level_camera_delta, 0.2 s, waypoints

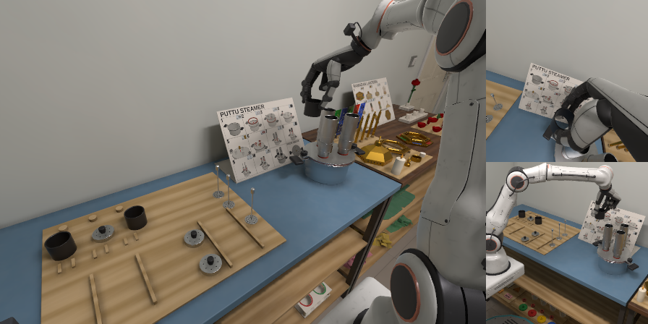R 256 228 822, -22 97 -13, -45 2 89, 52, tips 22 29 177, 34 103 178, 9 102 178, -14 60 80, -31 60 72. Base. Camera 571, 1 50 86, 100 -2 0

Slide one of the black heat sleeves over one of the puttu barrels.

R532489538501513500485t501511499i499495499m500495499r500500500l501500500 B500500500
